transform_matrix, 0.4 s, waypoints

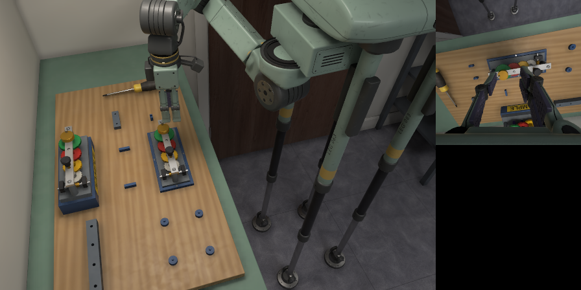R 521 -22 173, 0 0 -100, 22 98 0, 45. Base. Camera 634 658 791, -22 -63 -74, -95 33 1
matrix: -0.975 0.221 0.005 0.521 0.221 0.975 0.003 -0.022 -0.004 0.004 -1.000 0.173; gripper: 0.045
base: 0.000 0.000 0.000

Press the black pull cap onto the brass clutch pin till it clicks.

done
